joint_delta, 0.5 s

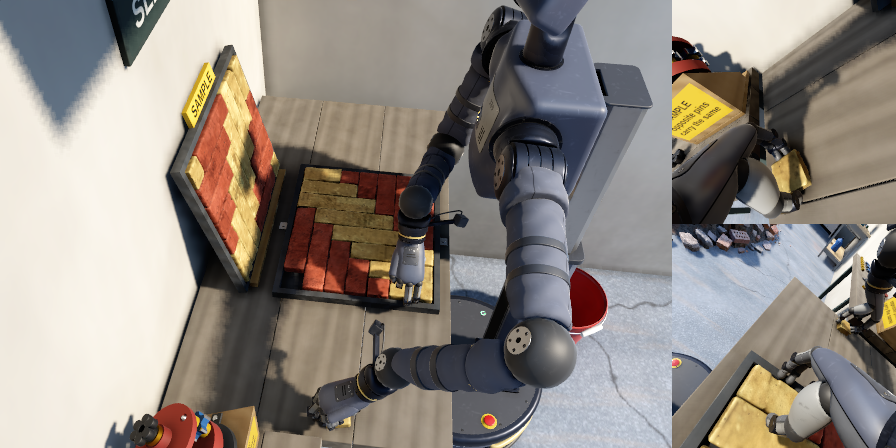R joints 15 -2 -71 104 21 -84 -14, 225 165 36, 0 -16 -99, 0 99 -16, 48, tips 15 15 125, 24 78 125, 6 79 126, -10 42 56, -22 42 51. L joints 4 89 -57 108 4 -26 96, 363 480 13, -2 -1 -100, -98 -21 3, 48, tips 15 -14 125, 24 -76 126, 7 -77 126, -10 -41 66, -21 -39 59. Torso joints 799. Base. Camera 327 996 1176, 6 -66 -75, -99 -12 2

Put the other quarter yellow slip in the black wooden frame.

R540613539617589481499509t500495500i500503500m500503500r500499506l501498507 L511541523563571471454481t504456486i497521495m499522492r500500495l501499495 B500500500
